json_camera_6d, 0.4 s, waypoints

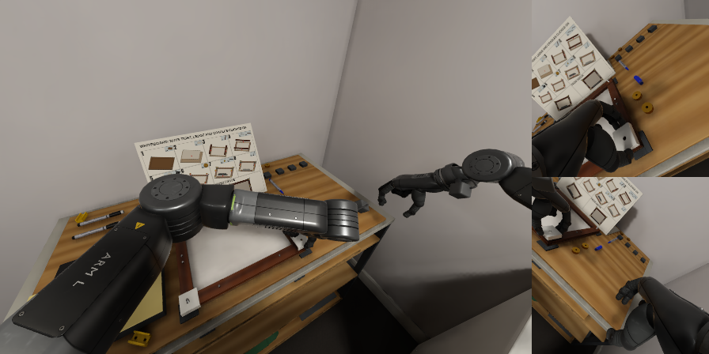R 396 92 545, 0 81 59, -61 -47 64, 51, tips 15 14 124, 24 80 125, 7 80 126, -10 40 66, -22 39 59. L 104 184 534, 0 81 59, 47 52 -72, 40, tips 15 -18 124, 24 -73 125, 7 -73 125, -10 -41 62, -21 -40 56. Base. Head 0 30. Camera 530, 0 -81 -59
{"right": {"position": [0.396, 0.092, 0.545], "rotation": [-0.789, 0.361, -0.498, -0.615, -0.466, 0.636], "gripper": 0.051, "thumb": [0.015, 0.014, 0.124], "index": [0.024, 0.080, 0.125], "middle": [0.007, 0.080, 0.126], "ring": [-0.010, 0.040, 0.066], "little": [-0.022, 0.039, 0.059]}, "left": {"position": [0.104, 0.184, 0.534], "rotation": [0.883, -0.278, 0.379, 0.470, 0.515, -0.717], "gripper": 0.040, "thumb": [0.015, -0.018, 0.124], "index": [0.024, -0.073, 0.125], "middle": [0.007, -0.073, 0.125], "ring": [-0.010, -0.041, 0.062], "little": [-0.021, -0.040, 0.056]}, "base": [0.000, 0.000, 0.000], "head": [-0.002, 0.523]}

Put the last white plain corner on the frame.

{"right": {"position": [0.396, 0.092, 0.545], "rotation": [-0.789, 0.361, -0.497, -0.615, -0.467, 0.636], "gripper": 0.051, "thumb": [0.015, 0.013, 0.124], "index": [0.024, 0.080, 0.125], "middle": [0.007, 0.080, 0.126], "ring": [-0.010, 0.041, 0.065], "little": [-0.021, 0.039, 0.059]}, "left": {"position": [0.104, 0.186, 0.535], "rotation": [0.879, -0.283, 0.384, 0.477, 0.513, -0.714], "gripper": 0.026, "thumb": [0.016, -0.022, 0.123], "index": [0.024, -0.071, 0.125], "middle": [0.007, -0.071, 0.125], "ring": [-0.010, -0.041, 0.062], "little": [-0.021, -0.040, 0.056]}, "base": [0.000, 0.000, -0.001], "head": [-0.003, 0.522]}
